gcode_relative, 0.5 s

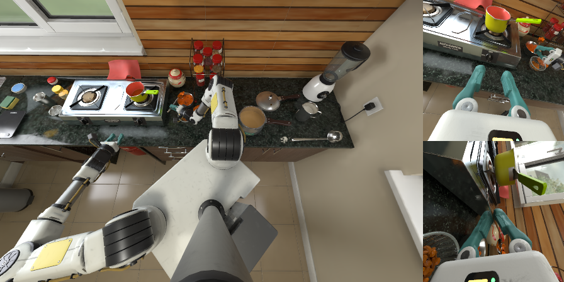R 552 -237 126, 96 24 -14, 12 9 99, 2. L 533 111 234, 63 -63 -45, -70 -71 0, 29. Camera -16 -39 913, 26 -25 -93, -70 -71 0

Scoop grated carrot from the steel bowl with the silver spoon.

T1 G91 G1 X3.4 Y18.2 Z77.6 A-0.1 B-0.3 C1.7 S0.0
